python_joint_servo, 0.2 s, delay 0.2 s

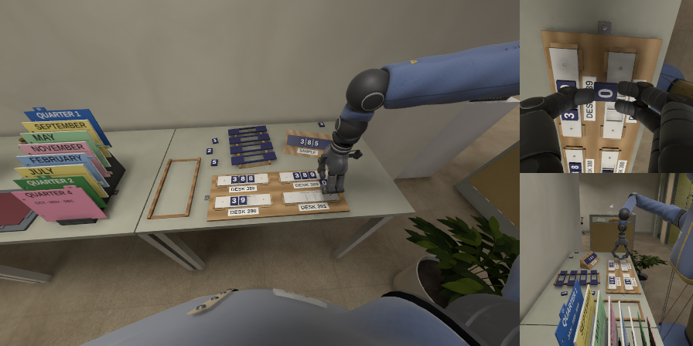R joints 115 49 -118 136 -73 5 -11, 538 -248 67, 0 0 -100, -100 -9 0, 29, tips 0 -28 159, 15 24 161, -15 24 160. Torso joints 575. Base. Head 1 50. Camera 132 -5 606, 64 1 -76, 1 -100 0
arm.servo_j([2.007, 0.861, -2.056, 2.375, -1.278, 0.087, -0.199])
arm.gripper.move(0.029)
arm.move_thumb(0.000, -0.028, 0.159)
arm.move_index(0.015, 0.024, 0.161)
arm.move_middle(-0.015, 0.024, 0.160)
torso.move(0.575)
base.move(0.000, 0.000, 0.000)
head.move(0.011, 0.866)

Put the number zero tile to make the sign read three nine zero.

arm.servo_j([1.967, 0.651, -1.983, 2.396, -1.230, 0.094, 0.038])
arm.gripper.move(0.014)
arm.move_thumb(0.000, -0.022, 0.157)
arm.move_index(0.015, 0.018, 0.158)
arm.move_middle(-0.015, 0.020, 0.158)
